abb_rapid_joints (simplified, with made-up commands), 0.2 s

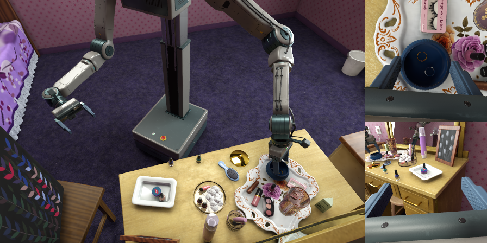R joints 27 -4 59 81 -78 87, 671 8 941, 17 98 -10, 99 -17 0, 106. L joints -12 61 68 48 -55 67, 379 807 828, 13 35 -93, 97 -22 5, 74. Torso joints 863. Camera 972 683 1655, -55 -32 -77, -49 87 -1
T_ROB_R: MoveAbsJ [27.4,-3.9,58.6,81.4,-77.7,87.2], v10, fine, tool0;
T_ROB_R: g_MoveTo 106.3;
T_ROB_L: MoveAbsJ [-12.5,61.3,68.1,47.5,-54.8,66.8], v10, fine, tool0;
T_ROB_L: g_MoveTo 74.2;
Set_torso [863.3];

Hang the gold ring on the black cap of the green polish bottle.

T_ROB_L: MoveAbsJ [-7.6,61.3,63.2,55.0,-61.3,66.7], v150, fine, tool0;
T_ROB_L: g_MoveTo 64.2;
